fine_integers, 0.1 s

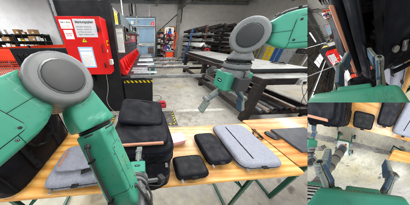R 428 -259 1313, 0 0 -100, 0 -100 0, 116. L 445 30 1081, 94 0 -34, -34 0 -94, 43. Base. Camera 135 -10 1520, 87 -6 -49, -7 -100 0
42817,-25890,131277,-31404,18,-23,11600,44451,2964,108094,-14626,14644,-10272,4330,0,0,0

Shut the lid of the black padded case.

42786,-25911,131249,-31402,16,-18,11600,43945,2962,105458,-14631,14668,-10262,4266,8,-3,0
